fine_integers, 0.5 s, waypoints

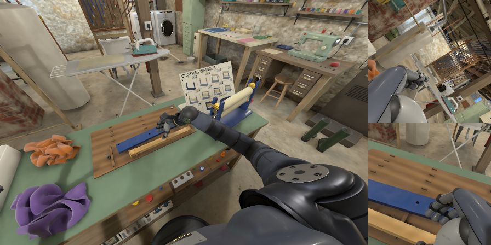R 541 -105 83, -4 45 -89, 100 9 0, 41, tips 15 19 124, 21 76 125, 4 75 125, -12 76 122, -28 78 109. L 414 340 290, 67 -72 17, -73 -68 -3, 96, tips 15 12 123, 21 -106 124, 4 -106 125, -13 -107 122, -28 -104 102. Base. Head -26 46. Camera 123 -35 583, 63 -30 -72, -43 -90 0
54113,-10489,8302,-18589,-20396,-4479,4146,1485,1903,12399,2073,7571,12488,419,7528,12545,-1230,7584,12174,-2759,7803,10914,41412,34047,29047,15566,-7099,18804,9600,1504,1198,12309,2110,-10564,12424,396,-10618,12530,-1255,-10691,12153,-2813,-10438,10222,0,0,0,-4496,7983

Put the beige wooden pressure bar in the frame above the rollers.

54254,-10266,4328,-18702,-20249,-4532,3286,1485,2703,12499,2073,6871,12588,419,6728,12545,-1230,6784,12174,-2759,7003,10914,41419,34035,29050,15565,-7098,18805,9600,1502,1195,12310,2112,-10563,12425,396,-10616,12531,-1257,-10692,12153,-2814,-10437,10222,5,-3,-4,-4492,7983
